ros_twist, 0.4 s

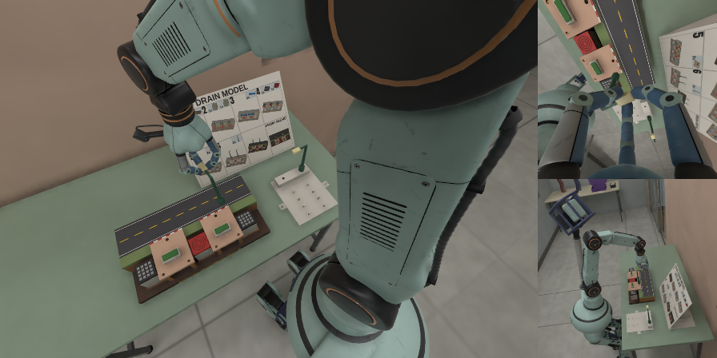R 375 63 275, -3 0 -100, 43 -90 -1, 15, tips 0 -16 146, 13 8 145, -13 7 146. Base. Camera 27 162 704, 40 -37 -84, -68 -73 0

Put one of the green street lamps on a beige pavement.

twist: {linear: {x: 0.012, y: 0.051, z: -0.049}, angular: {x: 0.01, y: 0.01, z: -0.36}}
gripper: {position: 0.000}
thumb: {thumb_x: 0.000, thumb_y: 0.001, thumb_z: -0.003}
index: {index_x: 0.000, index_y: 0.000, index_z: 0.000}
middle: {middle_x: -0.001, middle_y: -0.003, middle_z: 0.000}
cmd_vel: {linear: {x: 0.000, y: 0.000}, angular: {z: 0.000}}
